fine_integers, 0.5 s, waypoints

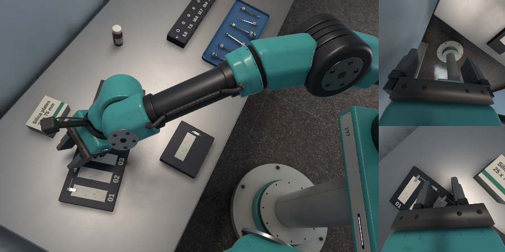R 907 41 49, 54 47 -70, 65 -76 0, 40. L 646 290 223, 0 0 -100, 0 -100 0, 94. Camera 733 197 678, -12 -39 -91, -98 -10 17
90663,4072,4916,-25051,-9326,-10490,3977,64623,29009,22333,31413,1,1,9400

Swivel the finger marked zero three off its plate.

89528,1989,4254,-25054,-9325,-10486,3977,64628,29005,22333,31415,0,1,9400
